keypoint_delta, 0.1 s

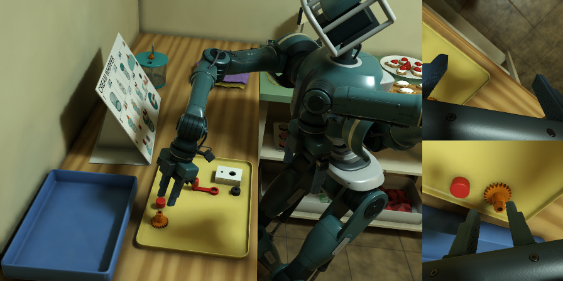R -64 821 901, -26 94 -21, 63 0 -77, 34. L 259 668 841, 0 100 0, 40 0 -92, 110. Base. Camera 1758, 4 57 82, 100 -7 0

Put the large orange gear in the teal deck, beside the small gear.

R497504493498498497499498498 L500500500 B500500500
